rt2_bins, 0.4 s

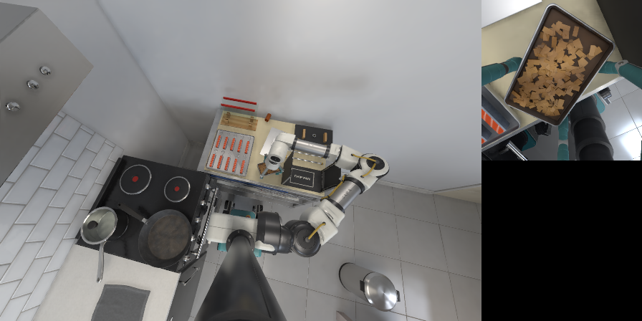R 367 -121 74, 0 1 -100, -92 -40 0, 103, tips 0 -64 199, 47 30 199, -46 30 200. Camera 44 0 1043, 36 6 -93, 14 -99 0

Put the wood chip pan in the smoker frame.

0 128 127 205 128 128 128 126 128 128 128 129 128 128 127 128 128
